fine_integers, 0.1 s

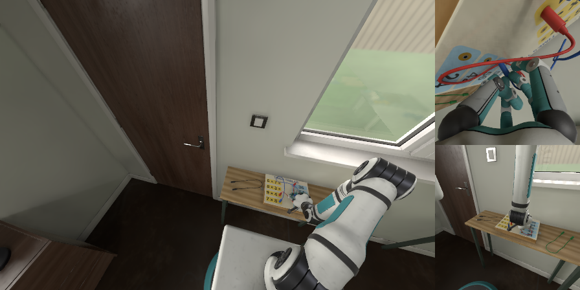R 548 -205 73, 76 2 -65, 64 -12 76, 16, tips 0 28 100, 23 -7 146, 9 4 143, -9 4 144, -24 -8 147. Base. Camera 19 205 1016, 65 17 -74, 25 -97 0
54806,-20539,7263,18236,16247,8602,1552,0,2773,9982,2308,-746,14646,863,394,14326,-902,447,14377,-2354,-774,14687,0,0,0

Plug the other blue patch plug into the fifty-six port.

54973,-20536,7675,18238,16243,8618,52,0,2751,9959,2305,-749,14652,-180,211,13867,94,133,13884,-2401,-692,14639,-1,-1,0
